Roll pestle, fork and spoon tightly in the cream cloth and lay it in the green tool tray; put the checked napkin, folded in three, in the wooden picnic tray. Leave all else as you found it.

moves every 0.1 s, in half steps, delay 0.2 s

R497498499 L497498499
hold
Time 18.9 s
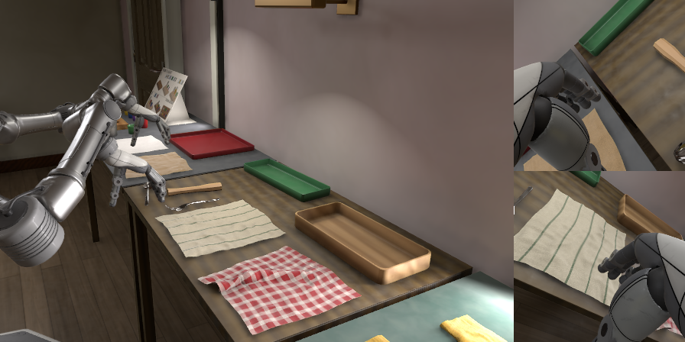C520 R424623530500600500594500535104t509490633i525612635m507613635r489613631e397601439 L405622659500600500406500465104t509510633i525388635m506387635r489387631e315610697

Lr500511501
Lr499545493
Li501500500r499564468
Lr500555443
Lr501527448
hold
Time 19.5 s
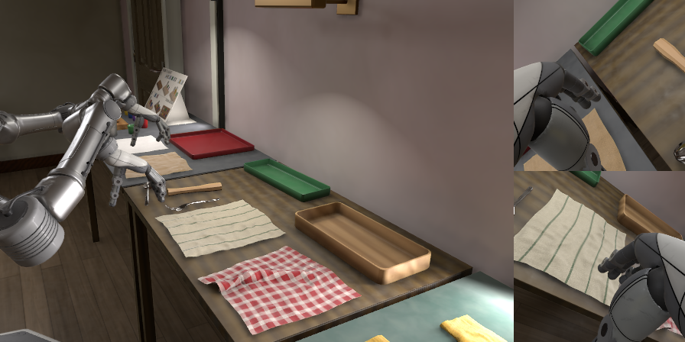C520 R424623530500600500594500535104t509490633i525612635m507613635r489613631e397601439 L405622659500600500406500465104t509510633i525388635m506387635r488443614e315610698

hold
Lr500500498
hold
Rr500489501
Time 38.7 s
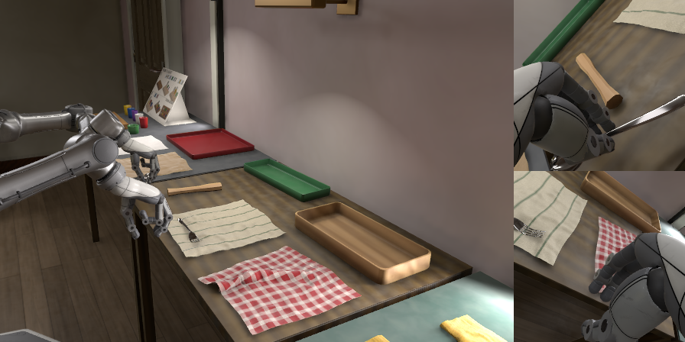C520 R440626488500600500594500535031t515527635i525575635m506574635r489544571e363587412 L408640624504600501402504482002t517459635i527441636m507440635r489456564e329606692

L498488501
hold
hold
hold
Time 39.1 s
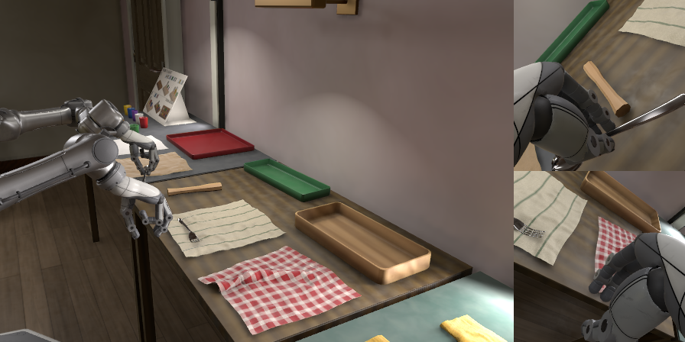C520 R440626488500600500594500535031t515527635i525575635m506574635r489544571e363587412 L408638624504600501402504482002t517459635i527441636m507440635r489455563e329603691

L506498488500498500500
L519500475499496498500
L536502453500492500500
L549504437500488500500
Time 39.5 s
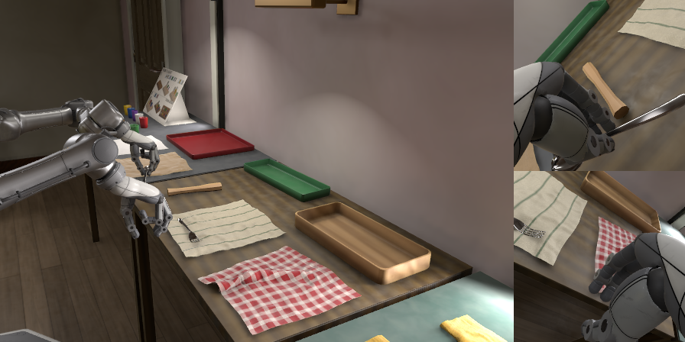C520 R440626488500600500594500535031t515527635i525575635m506574635r489544571e363587412 L411638620504600501402504480002t517459635i527441636m507440635r489455563e333604689

L557504424500486500500
L561504419501486497500e587504418
L561504419501486497500e582500412
L561504419501486497500e574500410
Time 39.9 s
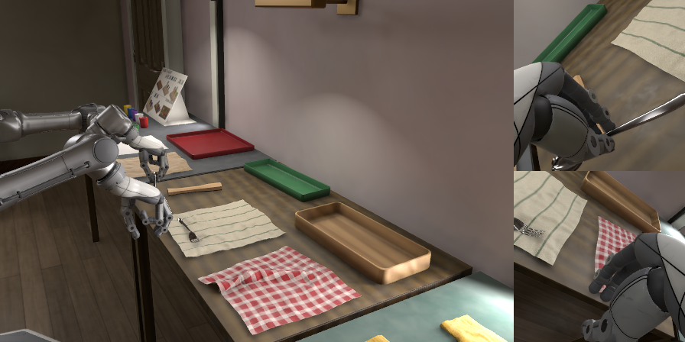C520 R441626488500600500594500535031t515527635i525575635m506574635r489544571e363587412 L424639603504600501405504470002t517459635i527441636m507440635r489455563e351605674

L561506419499486498500e566504409
L561504419499486498500e563498401
L561504419501486497500
L561502419501486497500
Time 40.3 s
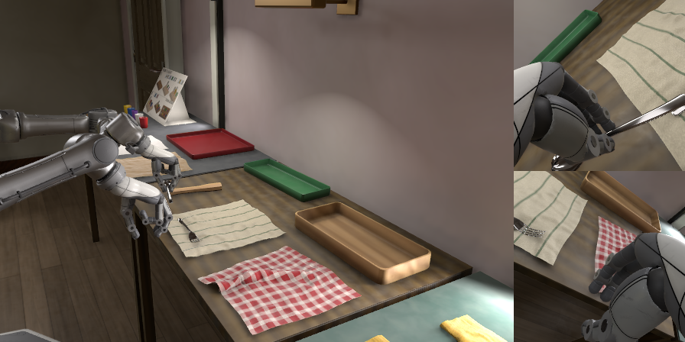C520 R440626488500600500594500535031t515527635i525575635m506574635r489544571e363587412 L437641585503600502408504460002t517459635i527441636m507440635r489455563e365605654

L562504421499486498500
L560506422499488498500
L554512431499490496500e526494400
L543520443499490496500
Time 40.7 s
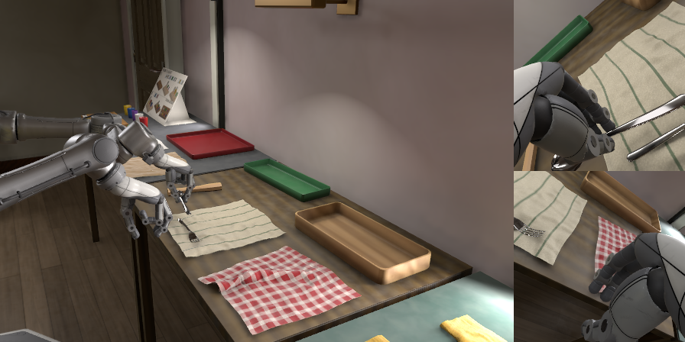C520 R440626488500600500594500535031t515527635i525575635m506574635r489544571e363587412 L451643568502600502413503452002t517459635i527441636m507440635r489455563e374604631

L528530466
L511538485
L503538498501498497500
L498530501
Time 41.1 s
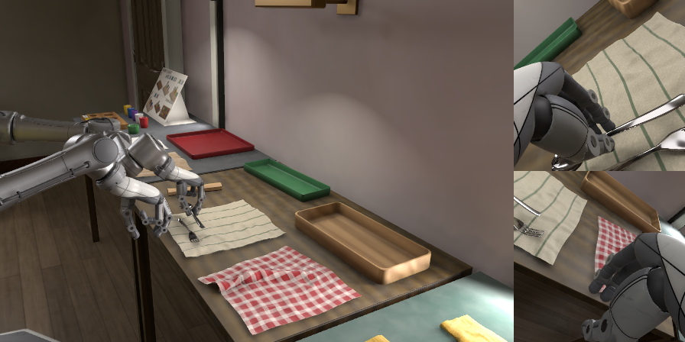C520 R440626488500600500594500535031t515527635i525575635m506574635r489544571e363587412 L456649561503600502414504448002t517459635i527441636m507440635r489455563e376606618

L498518501499500498500
L498508501t502493498i499503499m500503499r500499499
L497502502t501498500i500501500m500501500r500499500
Lt500501500i500499500m500499500r500501500
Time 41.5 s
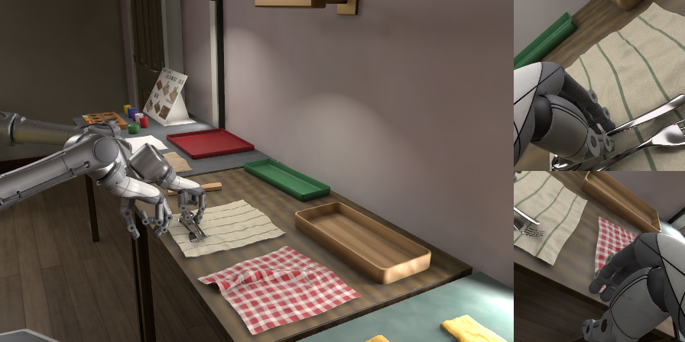C520 R440626488500600500594500535031t515527635i525575635m506574635r489544571e363587412 L456654561504600502415505448003t517459635i527441636m507440636r489455563e376609618

Lr500501501
Lt500501500i500499500
Li500499500m500499500
Lt500503500i500497500m500497500
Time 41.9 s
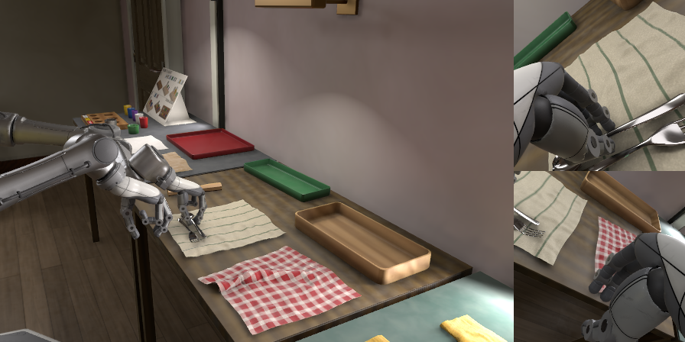C520 R440626488500600500594500535031t515527635i525575635m506574635r489544571e363587412 L456654561504600502415505448006t517461635i527439636m507438636r489456564e376609618

Lt499505499i500494499m500494499r500500502
Lt499504499i499495500m500496500r500501505
Li499497500m500498500r500501506
hold
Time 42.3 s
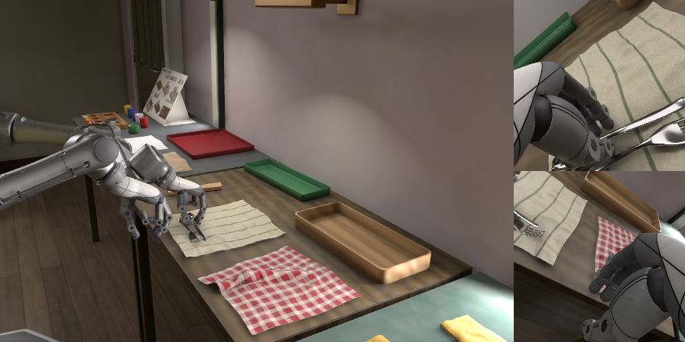C520 R440626488500600500594500535031t515527635i525575635m506574635r489544571e363587412 L456654561504600502415505448014t516465635i527435635m507434635r489456566e376609618

Lr500500503
Lt500499500
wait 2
L498488501
L497474502
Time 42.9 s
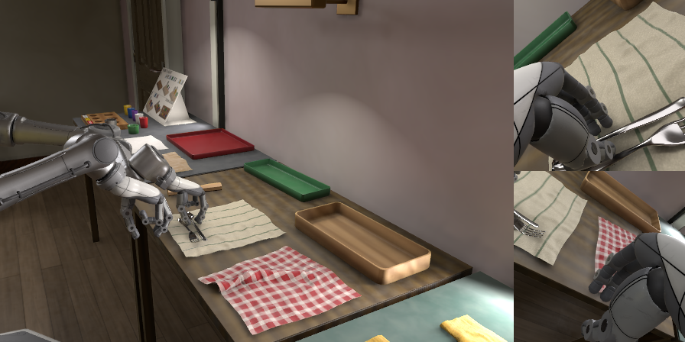C520 R440626488500600500594500535031t515527635i525575635m506574635r489544571e363587412 L456654561504600502415505448014t516464634i526434636m507434635r489457571e376609618

L496460505500504500500
L495454511500508500500t500502500i500499500m500499500e504470512
L496462522500516500500t499505500i500496500m500496500
L495476535500524500500t499508500i500492500m500492500
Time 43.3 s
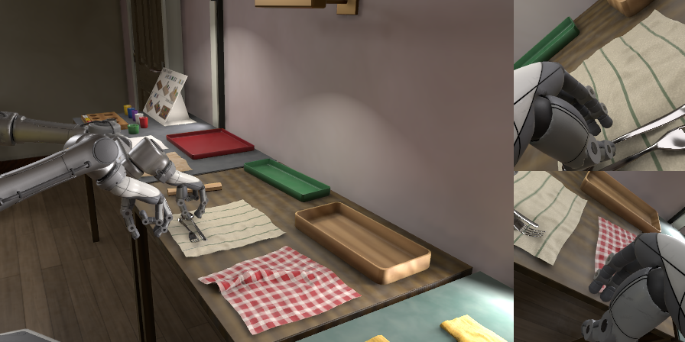C520 R440626488500600500594500535031t515527635i525575635m506574635r489544571e363587412 L456647562504600502413505450015t516465634i526434636m507434635r489457571e376605620

L495488545500530500500t498510500i500490500m500490500
L494494551500534500500t498510500i500490500m500490500
L494496551500536500500
L494496551498536501500
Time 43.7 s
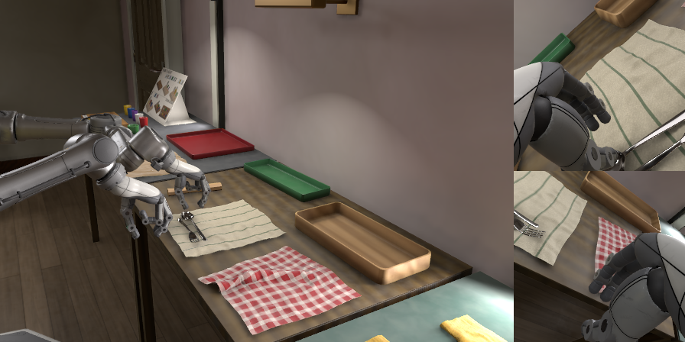C520 R440626488500600500594500535031t515527635i525575635m506574635r489544571e363587412 L456644571505600502405505470035t514475634i526423636m507423635r489457571e374604634

L494498551498536501500
L494498551500536500500e473498563
L494498551500536500500e474494557
L494496551498536501500
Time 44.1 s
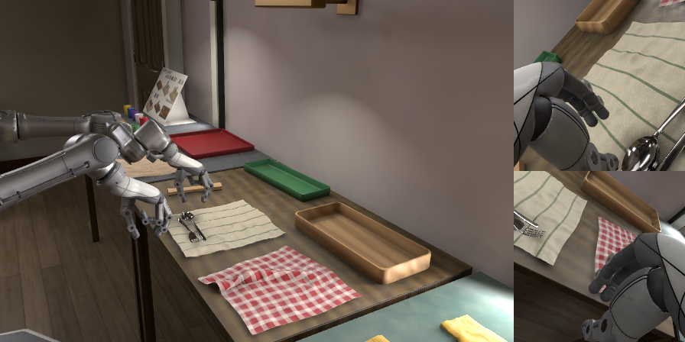C520 R440626488500600500594500535031t515527635i525575635m506574635r489544571e363587412 L455644581505600501400505497042t514478634i526420636m507420635r489457571e368604648

L495496549497534499500
L495496549499534498500
L494500551500536500500
L494498551501536502500
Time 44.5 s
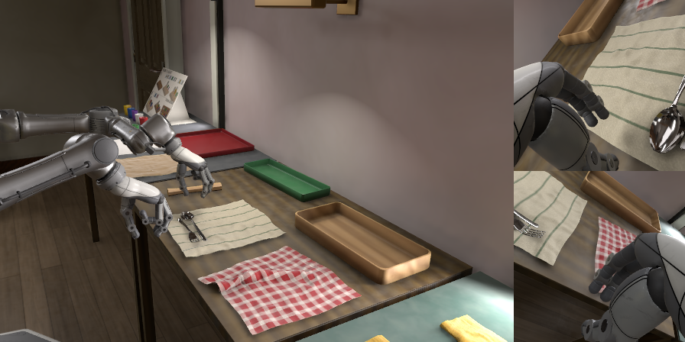C520 R440626488500600500594500535031t515527635i525575635m506574635r489544571e363587412 L454643593505600499404505526042t514478634i526420636m507420635r489457571e362603660

L494496551500536500500
L492496549498536501500
L494498551498536501500
L495498549500536500500
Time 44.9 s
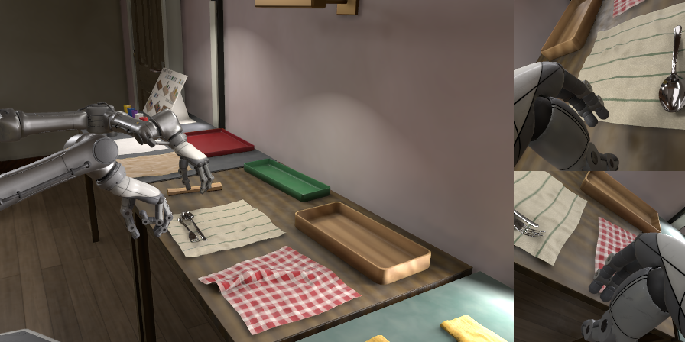C520 R440626488500600500594500535031t515527635i525575635m506574635r489544571e363587412 L453643604504600497414505551042t514478634i526420636m507420635r489457571e357602667

L495498549500536500500
L494496551500536500500
L494496551500536500500
L494498551500536500500e507494493
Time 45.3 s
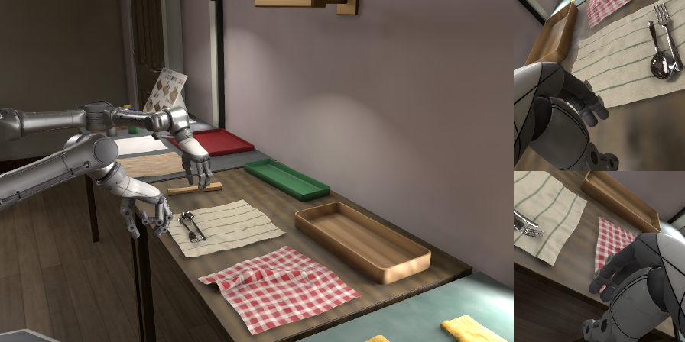C520 R440626488500600500594500535031t515527635i525575635m506574635r489544571e363587412 L453643613503600496429505570042t514478634i526420636m507420635r489457571e355601670

L492498549502536499500e509498489
L494496548502536499500e518500480
L494498548501534502500
L495496542501532502500
